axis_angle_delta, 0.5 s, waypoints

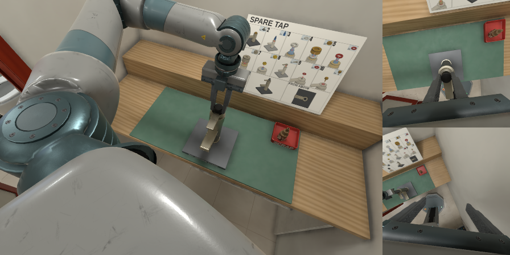R 464 -182 776, 4 -13 -99, -22 -97 12, 128. L 471 270 234, 0 0 -100, 34 -94 0, 31. Base. Head 44 56. Camera 107 51 717, 40 39 -83, 70 -72 0

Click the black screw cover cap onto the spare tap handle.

right position: -0.1 0.0 0.0
left position: 0.1 0.0 0.4; rotation: -0.49 0.87 -0.05 0.1; gripper: 4.7
base: 0.0 0.0 0.0
head: -0.1 0.0
